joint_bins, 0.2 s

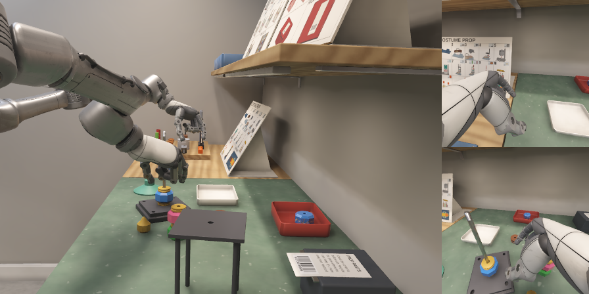R joints 121 86 -113 124 -112 42 -68, 570 -209 117, 23 52 -83, 92 -39 1, 37, tips 13 14 134, 17 88 135, 7 47 80, -11 43 71. L joints 87 65 -73 103 74 -50 84, 755 150 162, 7 -53 -84, -99 -12 0, 40, tips 12 -12 134, 16 -89 135, 7 -47 80, -11 -43 71. Torso joints 522. Base. Camera 352 -1077 360, 38 91 -18, 93 -38 3

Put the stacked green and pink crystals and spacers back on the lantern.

129 155 121 123 142 116 99 102 128 128 128 128 128 128 128 128 128 128 128 128 128 128 128 128 129 128 128 98 128 128 128 128 128 128 128 128 128 128 128 128 127 128 128 128
